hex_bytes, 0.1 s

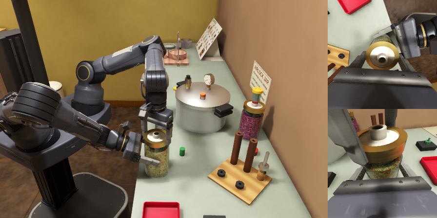R -28 633 716, 93 38 -1, -1 0 -100, 93. L -27 553 716, -1 100 -1, -86 0 51, 90. Base. Camera 723, 0 52 86, 100 0 0

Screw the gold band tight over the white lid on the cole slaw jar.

800800800800800800005800800800800800800092800800800
